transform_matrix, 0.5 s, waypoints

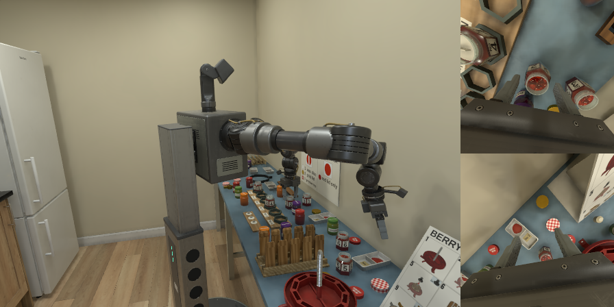R 416 -587 193, 17 -19 -97, -75 -66 0, 68. L 556 48 72, 0 0 -100, 100 -7 0, 68. Base. Camera -448 -1095 692, 46 86 -22, 87 -49 -5
right matrix: 0.639 -0.749 0.172 0.416 -0.725 -0.662 -0.190 -0.587 0.256 -0.003 -0.967 0.193; gripper: 0.068
left matrix: 0.067 0.998 0.000 0.556 0.998 -0.067 -0.003 0.048 -0.003 0.000 -1.000 0.072; gripper: 0.068
base: 0.000 0.000 0.000

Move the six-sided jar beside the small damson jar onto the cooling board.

left matrix: 0.067 0.998 0.002 0.556 0.998 -0.067 -0.002 0.048 -0.002 0.002 -1.000 0.048
